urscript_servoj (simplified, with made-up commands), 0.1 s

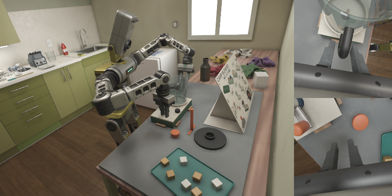R joints 97 61 -86 109 -84 98 -11, 413 -274 1081, 0 0 -100, 86 -50 0, 21. L joints 121 35 -125 90 -34 64 107, 459 98 1106, -14 -49 -86, -96 27 0, 33. Torso joints 475. Base. Camera 620 -995 1589, -34 82 -47, 94 32 -12
right: servoj([1.6851, 1.0690, -1.5046, 1.9022, -1.4609, 1.7084, -0.2002])
right: rq_move(205)
left: servoj([2.1139, 0.6174, -2.1831, 1.5747, -0.5978, 1.1097, 1.8677])
left: rq_move(179)
set_torso([0.475])
set_base([0.000, 0.000, 0.0000])

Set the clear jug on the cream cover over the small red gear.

right: servoj([1.7214, 0.9560, -1.4826, 1.7493, -1.4439, 1.7602, -0.2333])
right: rq_move(170)
left: servoj([2.1316, 0.6186, -2.1720, 1.5619, -0.5865, 1.1410, 1.8716])
left: rq_move(171)
set_base([0.000, 0.000, 0.0001])
